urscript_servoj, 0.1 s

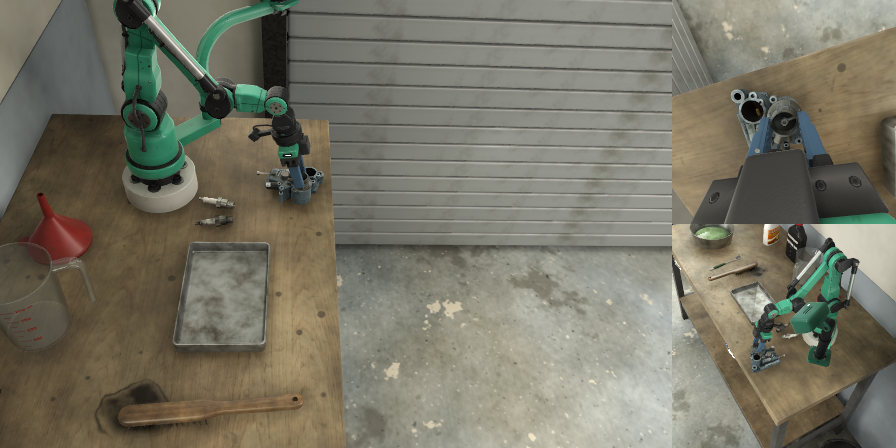R joints -40 7 143 -1 77 0, 221 182 68, 18 14 -97, 64 -77 1, 30. Camera 821 -432 852, -43 53 -73, 73 68 6
servoj([-0.6944, 0.1247, 2.5034, -0.0087, 1.3359, 0.0051])
rq_move(156)

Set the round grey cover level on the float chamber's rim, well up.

servoj([-0.6983, 0.1028, 2.5335, -0.0144, 1.2916, 0.0097])
rq_move(175)
